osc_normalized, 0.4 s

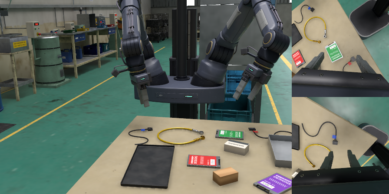R 512 -80 889, -5 17 -98, -86 -50 -4, 42. L 490 300 921, -3 -43 -90, -80 55 -24, 96. Base. Camera 1692 216 1249, -94 -23 -27, -23 97 -3

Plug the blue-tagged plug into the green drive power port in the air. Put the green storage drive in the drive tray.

[0.149, 0.003, -0.338, 0.051, 0.085, -0.344, 0.24, 0.146, 0.034, -0.143, -0.182, 0.207, 0.344, -0.69, 0.000, 0.000, 0.000]
